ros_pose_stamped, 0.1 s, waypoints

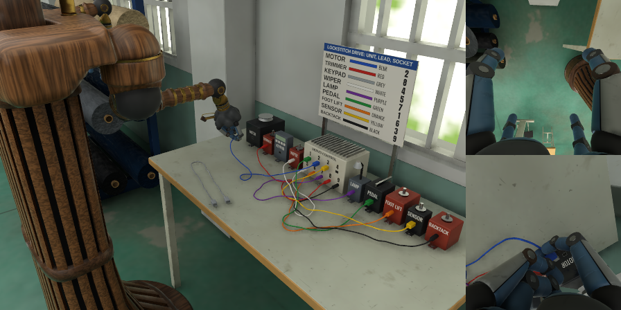R 735 150 867, 34 -2 -94, 94 -3 34, 0, tips 0 32 125, 9 -1 163, -1 -29 69, -9 -1 163. L 400 650 1161, 0 0 -100, 67 -74 0, 195, tips 0 110 179, 110 0 179, 0 -110 179, -110 0 179. Base. Camera -351 -1149 1640, 57 69 -45, 77 -64 -2
right_pose: {position: {x: 0.7348, y: 0.1496, z: 0.8667}, orientation: {x: 0.709, y: 0.684, z: 0.114, w: 0.128}}
right_gripper: {position: 0.0000}
right_thumb: {thumb_x: 0.0000, thumb_y: 0.0321, thumb_z: 0.1252}
right_index: {index_x: 0.0090, index_y: -0.0006, index_z: 0.1634}
right_middle: {middle_x: -0.0007, middle_y: -0.0288, middle_z: 0.0686}
right_ring: {ring_x: -0.0091, ring_y: -0.0008, ring_z: 0.1633}
left_pose: {position: {x: 0.3995, y: 0.6502, z: 1.1615}, orientation: {x: 0.933, y: 0.360, z: 0.000, w: 0.002}}
left_gripper: {position: 0.1954}
left_thumb: {thumb_x: 0.0000, thumb_y: 0.1097, thumb_z: 0.1788}
left_index: {index_x: 0.1098, index_y: 0.0000, index_z: 0.1788}
left_middle: {middle_x: 0.0000, middle_y: -0.1097, middle_z: 0.1789}
left_ring: {ring_x: -0.1098, ring_y: 0.0000, ring_z: 0.1788}
base: {forward: 0.0000, left: 0.0000, turn_left: 0.000}

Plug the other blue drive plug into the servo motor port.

right_pose: {position: {x: 0.7697, y: 0.1517, z: 0.8373}, orientation: {x: 0.707, y: 0.686, z: 0.118, w: 0.125}}
right_thumb: {thumb_x: 0.0000, thumb_y: 0.0325, thumb_z: 0.1242}
right_index: {index_x: -0.0037, index_y: -0.0005, index_z: 0.1532}
right_middle: {middle_x: 0.0006, middle_y: -0.0258, middle_z: 0.0591}
right_ring: {ring_x: 0.0036, ring_y: -0.0005, ring_z: 0.1531}
left_pose: {position: {x: 0.3998, y: 0.6501, z: 1.1617}, orientation: {x: 0.934, y: 0.358, z: -0.001, w: 0.002}}
